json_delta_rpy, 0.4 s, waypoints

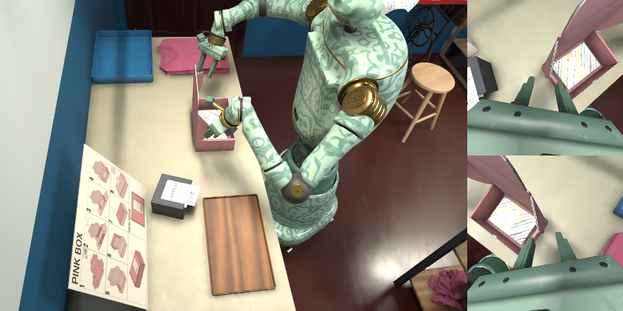R 498 -197 167, 32 35 -88, 75 -67 1, 42. L 492 119 169, 35 -36 -87, -72 -69 -1, 42. Base. Camera 603 947 1123, -14 -60 -79, -99 11 10

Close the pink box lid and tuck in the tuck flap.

{"right": {"position": {"x": 13.6, "y": -10.5, "z": -4.6}, "rotation": {"roll": 9.2, "pitch": -5.2, "yaw": 14.1}}, "left": {"position": {"x": 14.4, "y": 11.7, "z": -5.3}, "rotation": {"roll": -8.8, "pitch": -5.5, "yaw": -14.1}}, "base": {"forward": 0.1, "left": 0.0, "turn_left": 0.0}}
